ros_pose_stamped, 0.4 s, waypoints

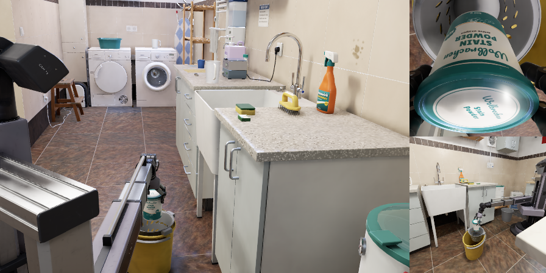R 794 511 417, 30 20 -93, -56 83 0, 88, tips 18 -53 147, 18 51 147, -18 53 147, -18 -56 147. Camera -434 -616 1251, 79 53 -29, 56 -83 3
pose: {position: {x: 0.7938, y: 0.5109, z: 0.4169}, orientation: {x: -0.288, y: 0.940, z: 0.054, w: 0.175}}
gripper: {position: 0.0876}
thumb: {thumb_x: 0.0183, thumb_y: -0.0531, thumb_z: 0.1470}
index: {index_x: 0.0184, index_y: 0.0505, index_z: 0.1467}
middle: {middle_x: -0.0184, middle_y: 0.0527, middle_z: 0.1466}
ring: {ring_x: -0.0184, ring_y: -0.0561, ring_z: 0.1471}

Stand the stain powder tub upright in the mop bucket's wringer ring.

pose: {position: {x: 0.7941, y: 0.5109, z: 0.3211}, orientation: {x: -0.288, y: 0.939, z: 0.055, w: 0.181}}
gripper: {position: 0.0728}
thumb: {thumb_x: 0.0185, thumb_y: -0.0373, thumb_z: 0.1470}
index: {index_x: 0.0194, index_y: 0.0255, index_z: 0.1447}
middle: {middle_x: -0.0174, middle_y: 0.0306, middle_z: 0.1466}
ring: {ring_x: -0.0174, ring_y: -0.0341, ring_z: 0.1488}
